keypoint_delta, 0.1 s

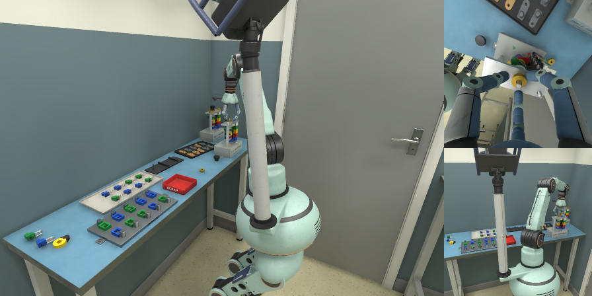R 53 380 1472, 0 100 0, 59 0 80, 37, tips 0 -26 146, 23 12 146, -23 15 146. Base. Camera 597, 1 36 93, 100 -3 0

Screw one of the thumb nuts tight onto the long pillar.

R506478501500500494500500508t500497500i503503500m498500500 B500500500
